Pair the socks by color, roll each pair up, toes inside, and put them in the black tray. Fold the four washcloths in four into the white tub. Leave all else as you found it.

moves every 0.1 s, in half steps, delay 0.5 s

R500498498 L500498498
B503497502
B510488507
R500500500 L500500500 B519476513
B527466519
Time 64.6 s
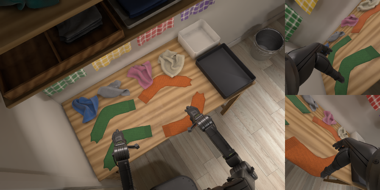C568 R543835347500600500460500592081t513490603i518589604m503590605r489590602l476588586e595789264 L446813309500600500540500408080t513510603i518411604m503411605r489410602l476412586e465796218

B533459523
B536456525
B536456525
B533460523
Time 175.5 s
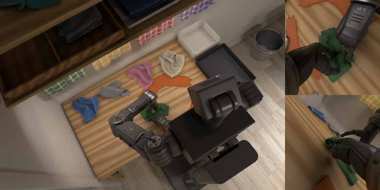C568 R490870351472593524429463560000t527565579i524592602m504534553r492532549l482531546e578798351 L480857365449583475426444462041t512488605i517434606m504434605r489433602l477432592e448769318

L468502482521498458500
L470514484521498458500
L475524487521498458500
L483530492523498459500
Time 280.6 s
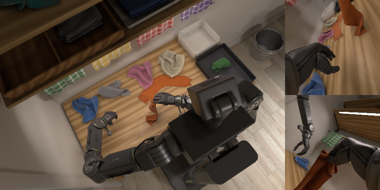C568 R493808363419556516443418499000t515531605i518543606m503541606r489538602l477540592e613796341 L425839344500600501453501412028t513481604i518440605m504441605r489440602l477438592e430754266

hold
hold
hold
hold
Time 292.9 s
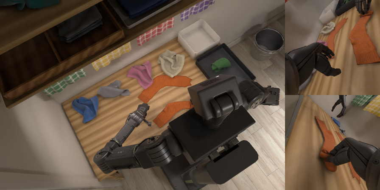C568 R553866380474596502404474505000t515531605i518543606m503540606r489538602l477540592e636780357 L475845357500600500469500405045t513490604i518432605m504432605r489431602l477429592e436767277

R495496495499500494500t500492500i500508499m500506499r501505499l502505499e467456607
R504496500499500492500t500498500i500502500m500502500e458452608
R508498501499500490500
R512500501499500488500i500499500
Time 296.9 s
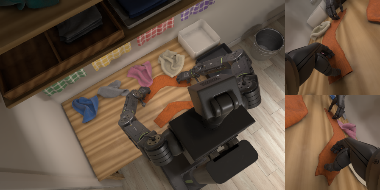C568 R539868420499600500400499508046t512510604i518569605m503568605r489569602l477571592e602765401 L473868396500600501441501419045t513490604i518432605m504432605r489431602l477429592e461778321

Rt500506500i500495500m500495500r500495500l500496500 Lt500495500i500505500m500505500r500505500l500505500
Ri500495500m500495500r500495500l500496500
Rt500505500i500495500m500495500r500495500l500496500 Lt500495500i500505500m500505500r500505500l500504500
Rt500504500i500495500m500495500r500495500l500496500 Lt500495500i500505500m500505500r500505500l500505500
Rt500504500i500495500m500495500r500495500l500496500 Li500505500m500505500r500505500
Rt500504500i500496500m500495500r500495500l500496500 Lt500495500i500505500m500505500r500505500l500505500
Rt500504500i500496500m500495500r500495500l500496500 Lt500495500i500505500m500505500r500505500l500505500
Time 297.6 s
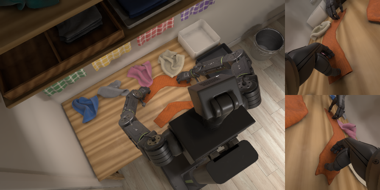C568 R539868419499600500400499508041t512512604i518566605m503566605r490566602l477568592e602765400 L473868396500600501441501419043t513489604i518434605m504433605r489434602l477432592e461778321

Rt500504500i500495500m500495500r500494500l500496500 Lt500495500i500506500m500505500r500505500l500505500
Rt500504500m500495500r500494500l500495500 Lt500495500i500506500m500505500r500505500l500505500
Rt500505500i500495500m500494500r500494500l500495500 Lt500494500i500506500m500505500r500505500l500505500
Rt500505500i500495500m500494500r500494500l500495500 Lt500494500i500507500m500505500r500505500l500505500
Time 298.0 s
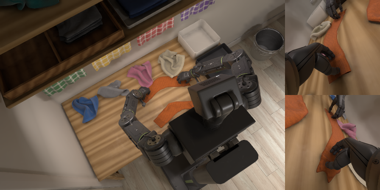C568 R539868419499600500400499508031t512517604i518560605m503561605r490560602l477563592e602765401 L473868396500600501441501419034t513486605i518439605m504439605r489440602l477438592e461778321

Rt500505500i500495500m500494500r500494500l500495500 Lt500494500i500507500m500505500r500505500l500506500
Rt500505500i500495500m500494500r500494500l500495500 Lt500494500i500508499m500505500r500505500l500506500
R500502498500500498500t500505500i500494500m500494499r500494500l500494500 Lt500494500i500509499m500505500r500505500l501506500
Rt500506500i500494500m500493499r500494500l500494500 Lt500494500i500505499m500506500r500505500l501506500
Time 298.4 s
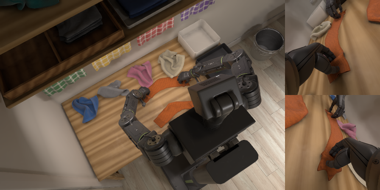C568 R539868419499600500400499507022t512521605i518555605m504556606r490553602l477558592e602765401 L473868396500600501441501419025t512482605i518444606m504444605r489446602l477444592e461778321

Rt500506500i500494500m500493499r500494499l500494500 Lt500493500i499503499m500506500r500505500l500506500
Rt500506500i500493499m500494500l500494500 Lt500493500m500506500r500505500l500506500
Rt500507500i500492498m500495500l500494500 Lt500493499m500506499r501505500
Rt500509499m500494499 Lt501491499m500503499
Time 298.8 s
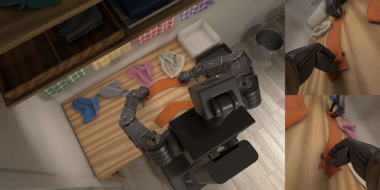C568 R539868419499600500400499507011t512526605i518550606m504551606r489546603l477552592e602765401 L473868396500600501441501419013t512475605i518449607m504450606r489452602l476451592e461778321

Rt501512496i499493497m500496498 Lt501489497i500506498m500504498
Rt503525490i498486494m501492496 Lt503477490i499513495m500508496
Rt505536481i497480490m501489494 Lt505466482i499519492m501512494
Rt506538479i497478489m501488494 Lt506464479i499520490m501513493
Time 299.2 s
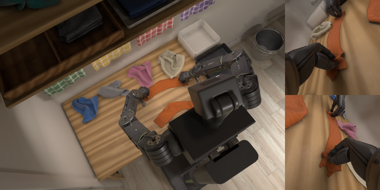C568 R539868419500600500400500507002t512530605i518545606m503545606r489539602l476544592e602765401 L473868396500600501441501419002t512469605i518453606m504456606r489459602l476458592e461778321

hold
Rt506537479
Rt506537479
Rt506538479
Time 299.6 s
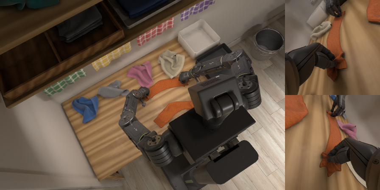C568 R539868419500600500400500507000t512532606i518543606m504543606r489538602l476540592e601765401 L473868396500600501441501419000t512467606i517454606m503456606r490462602l477460592e461778321

hold
hold
R510492483 L511494479500502500500
R518484470 L521484464500504500500
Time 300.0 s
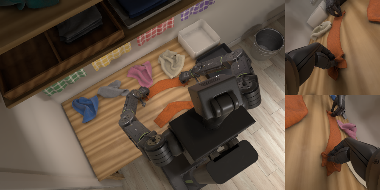C568 R539868419500600500400500507000t512533605i519542606m501541606r489538602l476540592e601765401 L473868396500600501441501419000t514466605i518454606m505456606r490462602l477460592e461778321

R523474459500498500500 L530472453500504500500e435468472
R522466456 L534464450500504500500e436458480
R522462456 L535462448498504500500e443454489
R519462458 L536462450498506500500e453456492
R519462460500498500500 L536462452e458456497
R519462460 L538464452500506498500e465464492
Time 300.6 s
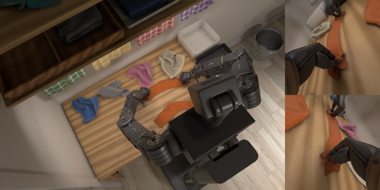C568 R540867418500600500400500507000t512534605i519543606m501542606r489538602l476540592e604763401 L475868394500600501440501420000t514466605i518454606m506456606r490462602l477460592e458777319

R517462458 L538466450498506498500e470478480
R518466456500498500500 L540468451498506498500e478494469
R520472452e518474504 L541472449e485506462
R520480450498498500500e516482500 L541480449500504500500
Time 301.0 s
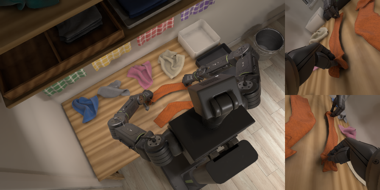C568 R544861410500600500400500506000t512534605i519543606m501541606r489538602l476540592e610757403 L480862386499600501438500421000t514466605i518454606m506456606r490462602l477460592e447769316

R523492448498498500500e517496494 L539492448500506500500
R522504452e517506490 L536504450
R517514462500498500500 L525514461500504500500
R513518473 L518520472
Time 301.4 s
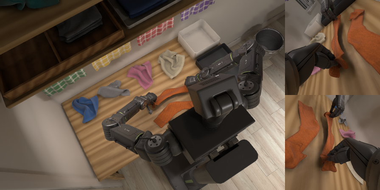C568 R547855404500600501400500506000t512534605i519543606m501541606r489538602l476540592e614751405 L487856379500600501436500424000t514466605i518454606m506456606r490462602l477460592e442765312

R509524477 L513528477500504498500
R511528475 L513534477500504498500
R512530471 L515536474500504500500
R516530468 L518532472500504500500
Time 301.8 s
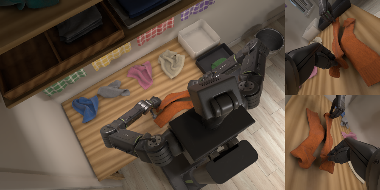C568 R551853396500600500400500505000t512534605i519543606m501541606r489538602l476540592e617749404 L493854371500600501434500425000t514466605i518454606m506456606r490462602l477460592e441768305

R516528466 L518530468
R518524466 L518528466500504500500
R518520466 L519524464
R518516468 L518520466
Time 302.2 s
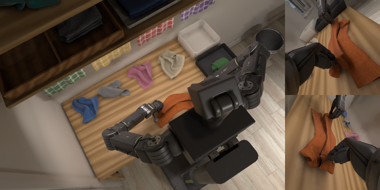C568 R553857391500600500400500504000t512534605i519543606m501541606r489538602l476540592e619753402 L497859366500600500432501427000t514466605i518454606m506456606r490462602l477460592e442771303

R513512473 L515514474502502500500
R511508479 L513510479
R505504489 L508506487500502500500
L503502492
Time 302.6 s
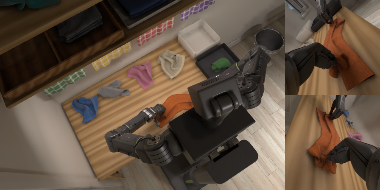C568 R556862386500600500400500504000t512534605i519543606m501541606r489538602l476540592e621758398 L500864361500600500430500428000t514466605i518454606m506456606r490462602l477460592e445775301

hold
R500500498
hold
hold
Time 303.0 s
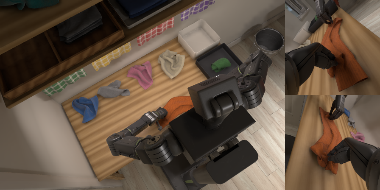C568 R559865381500600500400500504000t512534605i519543606m501541606r489538602l476540592e623761395 L503867357500600501429501429000t514466605i518454606m506456606r490462602l477460592e447778297

hold
hold
R498498498
hold
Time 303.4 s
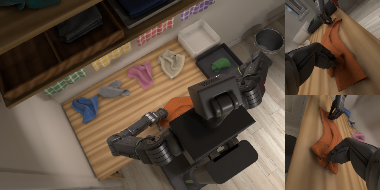C568 R559865381500600500400500504000t512534605i519543606m501541606r489538602l476540592e623761395 L503867356500600501429501430000t514466605i518454606m506456606r490462602l477460592e447778297

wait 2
R502486496 L499486496
R503472494 L499470494
R505462495 L499460492
R505460495e506468515 L499456492
R505460493 L499456492
R505460493 L497454492
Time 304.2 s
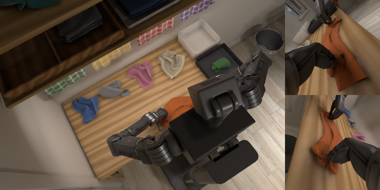C568 R559865380500600500400500504000t512534605i519543606m501541606r489538602l476540592e623761395 L503867356500600501429501430000t514466605i518454606m506456606r490462602l477460592e447778297

R503460494 L499454494
R503462494 L499460494
R503482494 L501480494
R503504494e509506491 L499504494
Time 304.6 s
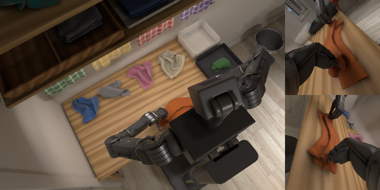C568 R560860380500600500400500504000t512534605i519543606m501541606r489538602l476540592e625757397 L503862355500600501429501430000t514466605i518454606m506456606r490462602l477460592e444776294

R503524494500498500500 L500526496500502500500
R503536492 L503540494500504500500
R505540491500496500500 L503546492
R505542489 L505546491
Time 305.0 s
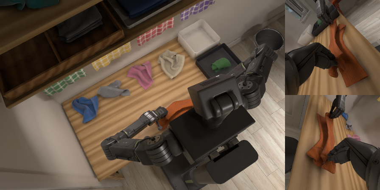C568 R561853379500600500400500504000t512534605i519543606m501541606r489538602l476540592e627751398 L503854354500600501429501429000t514466605i518454606m506456606r490462602l477460592e441773292

R507538489500496500500 L505544489500502500500
R508534487 L506538487500504500500
R506526487 L506530487
R505518489 L505522489
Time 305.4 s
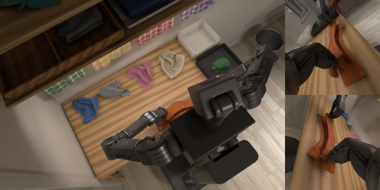C568 R561855378500600500400500503000t512534605i519543606m501541606r489538602l476540592e627754397 L503857353500600500428500430000t514466605i518454606m506456606r490462602l477460592e442774292

R503510492 L505512491
hold
hold
hold
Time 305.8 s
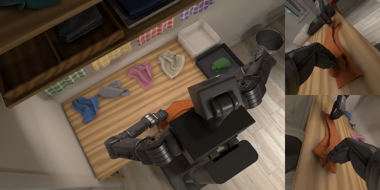C568 R562862377500600500400500501000t512534605i519543606m501541606r489538602l476540592e627759394 L504864352500600500427501431000t514466605i518454606m506456606r490462602l477460592e445777294

hold
hold
hold
hold
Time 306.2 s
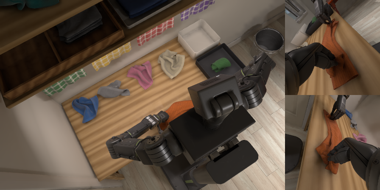C568 R563865375500600500400500501000t512534605i519543606m501541606r489538602l476540592e627761392 L504867351500600500427501432000t514466605i518454606m506456606r490462602l477460592e446778294

hold
L499500496t503470483i499516492m499510494r499497500l499497500
L497500496t500490494i500501498m498497498r498488502l497488502
L495502493t499516500i501487500m497481499r498475501l499474501
L495500493t498526500i501480500m498478500r499477500l501474499
L495500493t499527501i500479500m499480500r501485499
L495498493t499514500i500483499m499486499r502492499l502492498
L495500495t500504500i500493499m499490499r501494499
R500498498500498500500 L495500495i500501500m500494500
R496496498500498496500 L495500493m500502501
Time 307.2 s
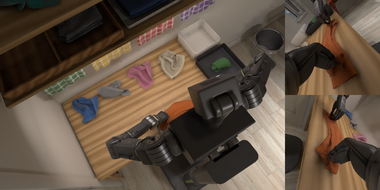C568 R563865375500600500400500501000t512534605i519543606m501541606r489538602l476540592e627761392 L504868350500600500427500432004t514466604i517450605m504450605r488450604l474448594e446778293

R494492497499498490500 L495498493m501505501
R492490499500500480500 L495500493t500495499m501500500r500502500l500502500
R490488499499500474500 L495500493t500489499i500504500m501500500r500503500
R488486499500498468500e423472555 L495500493t501486498i500506500m500501500l500502500
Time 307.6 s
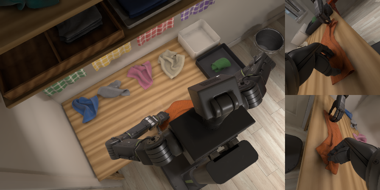C568 R563865375500600500400500501000t512534605i519543606m501541606r489538602l476540592e627761392 L503868349500600500427500432050t512491605i518428605m503428605r489433602l477430592e445777293

R488488499500498468500e422476547 L495498493t501491499r500503500l500502500
R486490498500498466500e423482539 L495498493t500497500m500503500r500504500l500504500
R484490498500498468500i496478488e422486531 L495500493i500502500m500503500r500505500l500505500
R480492498500498468500e422490525 L495500493t499502501
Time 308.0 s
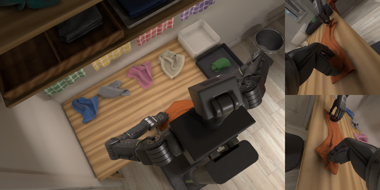C568 R562864375505600500400505500000t512534605i519543606m501541606r489538602l476540592e623759396 L502868349500600500427500432046t513489605i517431605m504429605r489431602l477430591e445777292

R480494498500498468500e423494519 L495500493m500502500r500503500l500503500
R480498498500498468500e426498513 Lr500502500
R480498498500500468500i496477488e428500509 L499498496i500501500m500502500r500502500l500502500
R480498498500500468500e433506504 L502492496502494500500
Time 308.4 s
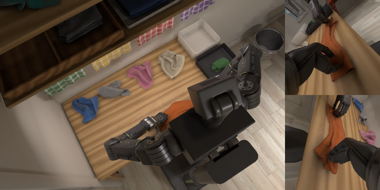C568 R560862375524597500403524500000t512535605i519543606m501541606r489538602l476540592e610755404 L501867348500600500427500432031t513477603i517436605m504430605r489435602l477433591e444776291

R478500497500500468500e440512499 L502482496502486498500
R480504498500498468500e444516493 L501470494504478499500r500501500
R480504496500498468500e449522488 L501462494504472499500t500506500i500498500m500502500r500495500l500495500
R482506496500498470500e458526485 L499458490504468499500t500511500i500494500m500497500r500490500l501492500
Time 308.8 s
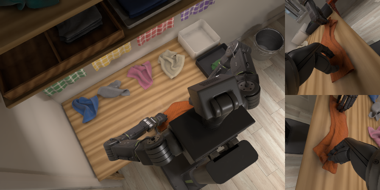C568 R558861375542591501409542498000t512535605i519544606m501541606r489538602l476540592e597754407 L500868347500600500427501432032t513479604i517437605m504433605r489439602l477438591e444776291

R484508496499500474500e468530482 L498458488504466499500
R490508497500500480500e478528483 L498458484504466499500l500496500
R494506499500500484500e486522486 L498460480506466499500l500497500
R498504500 L499462476506466497500
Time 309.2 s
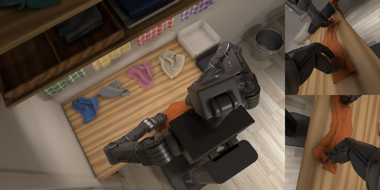C568 R554861375559581502419559498000t512536605i519544606m501541606r489538602l476540592e586756407 L501865347501600501431502427031t513479604i517438605m504434605r489441602l477439591e444777285

L498466471506466497500l500499500
L498470471504468499500
L499474472504472499500
L499482476504476500500
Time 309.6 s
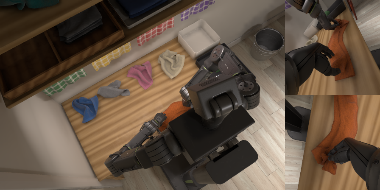C568 R552862375571570502430571498000t512536605i519544606m501541606r489538602l476540592e580761404 L500858345502600504447504415045t512489604i517432605m504431605r489431602l477431592e447779272

L498488480502482500500
L499494488502490500500
L501496494
hold
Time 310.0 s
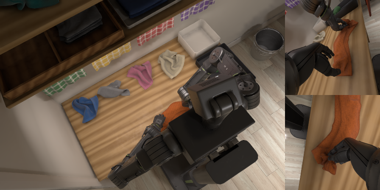C568 R552863375574567502433574498000t512536605i519544606m501541606r489538602l476540592e579762403 L500852341502600507463507407046t513490604i517432605m504431605r489431602l477429592e452780259

hold
hold
hold
R502500498 L504500499
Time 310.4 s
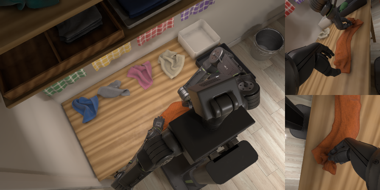C568 R552863375574567502433574498000t512536605i519544606m501541606r489538602l476540592e579762403 L499849337502600509477509403046t513490604i517432605m504431605r489431602l477429592e456779252

R504500500 L506500499
hold
hold
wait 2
R494500497
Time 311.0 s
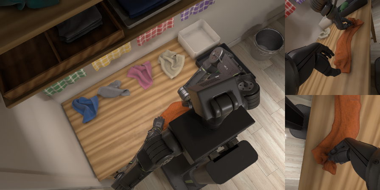C568 R552863375574567502433574498000t512536605i519544606m501541606r489538602l476540592e579762403 L499849337502600509477509403046t513490604i517432605m504431605r489431602l477429592e456779252

R490502497e499510494
R486502498e501516490
R486502498500500502500t505535480e507516491
R490500499500500514500t504527487i497482492m503493496r500503501l500502500
R496500500501500526500t502509495i498495497m502501498r500507501l500506500
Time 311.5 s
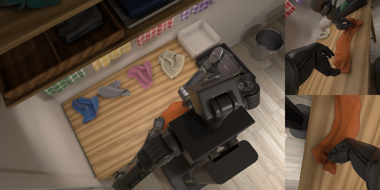C568 R552863375574567502433574498000t512536605i519544606m501541606r489538602l476540592e580762403 L500849337502600509477509403046t513490604i517432605m504431605r489431602l477429592e456780252

R500498498500500536500t501497499i499502499m501505499r500508500l500507500
R502498498499500540500t501495499i499504499m500505499r500507500l500507500
R502498498499500540500t501495500i499502499
R502498498501500540500t501495500i499502499m500503500r500503500l500504500
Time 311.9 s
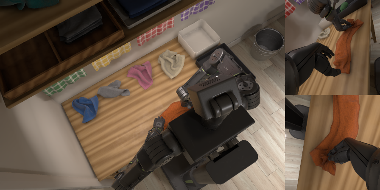C568 R549863375574568502432574498000t512536605i519544606m501541606r489538602l476540592e580764402 L500849337502600509477509403046t513490604i517432605m504431605r489431602l477429592e456780252

R502498500500500536500i500502500r500503500l500503500
R504498499500500530500t500499500
R502496498499500526500r500501500
R502498498501500526500t500498500i500502500m500503500r500502500l500503500
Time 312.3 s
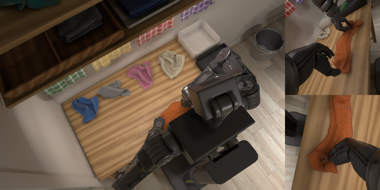C568 R548863375558581502419558497003t512532604i518548605m503547605r489547602l477548592e588764403 L500849337502600509477509403046t513490604i517432605m504431605r489431602l477429592e456780252

R500498500501500528500r500502500
R498500498501500528500t500497500i500503500m500503500r500503500l500504500
R496500498499500526500t500497500i500503500m500503500r500503500l500503500
R494502499499500524500t500497500i500503500m500503500r500504500l500503500
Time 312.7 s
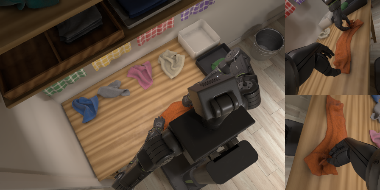C568 R548863375540592501408540497008t513529604i517550605m503549605r489550602l477551592e600764402 L500849337502600509477509403046t513490604i517432605m504431605r489431602l477429592e456780252

R494502499500500520500t500496500i500504500m500504500r500504500l500504500
R492502499500500518500
R492502497500500514500t500496500i500504500m500504500r500504500l500504500
R494502499501500512500
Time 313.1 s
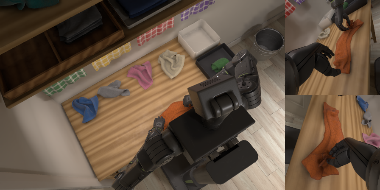C568 R547863375525597501403525497014t513526604i517552605m503553605r489553602l476555592e608765400 L500849337502600509477509403046t513490604i517432605m504431605r489431602l477429592e456780252

R494500499501500510500t500495500i500505500m500504500r500505500l500504500
R492500499501500510500r500503500
R494500499
hold
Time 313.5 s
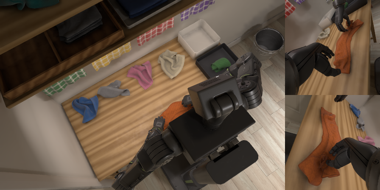C568 R545864375513599500401513497022t513522604i517557605m503557605r489557602l476559592e613766396 L500849337502600509477509403046t513490604i517432605m504431605r489431602l477429592e456780252

R500490498500500502500
R500478498500500502500
R502464498500500504500
R506456499500500504500
